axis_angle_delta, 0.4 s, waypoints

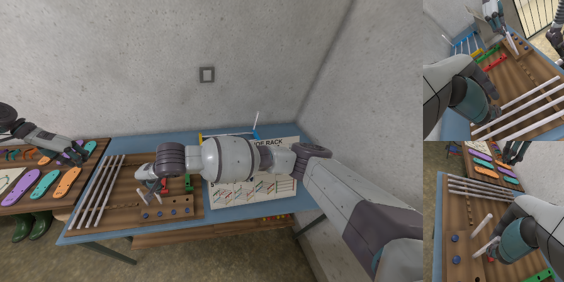R 486 178 153, -1 0 -100, 56 83 0, 0, tips 21 46 153, 24 73 155, 9 54 80. L 618 510 204, -1 0 -100, 0 100 0, 12, tips 21 -42 153, 29 -74 155, 6 -74 154. Base. Head -7 43. Camera 174 -10 689, 72 -9 -69, -12 -99 0

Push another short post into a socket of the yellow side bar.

right position: 1.9 -1.1 4.3; rotation: -0.45 0.03 0.89 0.3; thumb: 0.1 0.9 -0.3; index: 0.1 -0.9 -0.3; middle: 0.0 0.2 -0.1
left position: 0.0 0.0 -0.1; gripper: 1.2; thumb: 0.0 -0.1 -0.1; index: 0.0 0.0 0.0; middle: 0.0 0.0 -0.1
base: 0.0 0.0 0.0
